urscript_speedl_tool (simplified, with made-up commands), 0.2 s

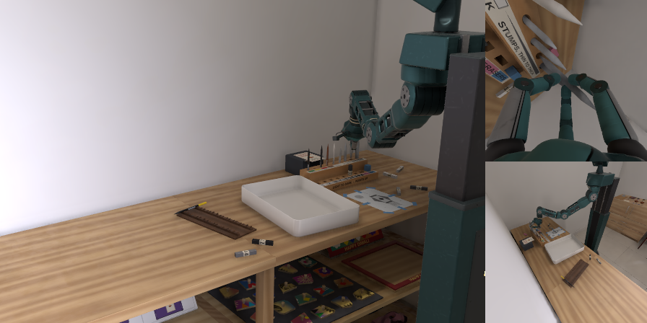R 447 589 2191, 6 60 80, 5 -80 59, 14, tips 0 -19 152, 11 6 154, -12 7 155. Base. Camera 747, 0 30 95, 100 0 0

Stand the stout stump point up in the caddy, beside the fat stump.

speedl(in_tool([0.001, -0.028, 0.018, 0.00, 0.00, 0.00]), a=5)
rq_move(255)
set_thumb([0.000, 0.000, 0.000])
set_index([0.000, 0.000, 0.000])
set_middle([0.000, 0.000, 0.000])
set_base([0.000, 0.000, 0.00])
